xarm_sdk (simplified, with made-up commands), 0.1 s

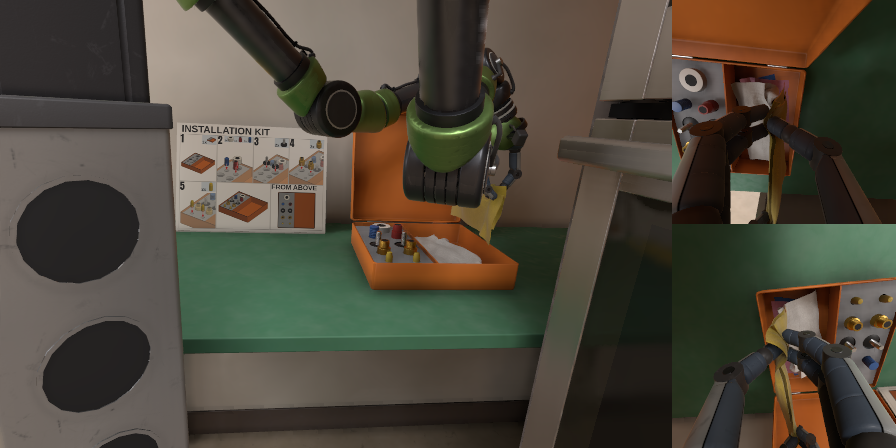R 636 -71 202, 0 0 -100, -77 64 0, 0, tips 0 -8 146, 12 6 147, -12 5 148. L 764 65 202, 6 7 -100, 77 -64 0, 0, tips 0 -9 140, 12 -24 145, -12 -23 145. Base. Camera -174 -384 343, 70 66 -27, 69 -72 5
right.set_servo_cartesian([635.8, -71.3, 202.3, -180.0, -0.2, -130.1])
right.set_gripper_position(0)
right.move_thumb(0.0, -7.9, 146.5)
right.move_index(11.5, 6.3, 147.3)
right.move_middle(-11.5, 4.7, 148.0)
left.set_servo_cartesian([763.9, 64.5, 202.0, 179.9, -5.0, 50.1])
left.set_gripper_position(0)
left.move_thumb(0.0, -9.0, 139.8)
left.move_index(11.5, -23.7, 145.3)
left.move_middle(-11.5, -22.7, 144.9)
base.move(0.0, 0.0, 0.0)

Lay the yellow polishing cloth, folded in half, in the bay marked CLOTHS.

right.set_servo_cartesian([633.9, -70.4, 202.1, -180.1, 0.0, -130.1])
right.set_gripper_position(1)
right.move_thumb(0.0, 10.4, 137.3)
right.move_index(11.5, -7.5, 140.7)
right.move_middle(-11.5, -10.7, 140.8)
left.set_servo_cartesian([762.6, 65.4, 201.6, 179.9, -5.0, 50.0])
left.move_thumb(0.0, -12.5, 137.8)
left.move_index(11.5, -18.2, 143.6)
left.move_middle(-11.5, -17.5, 143.4)
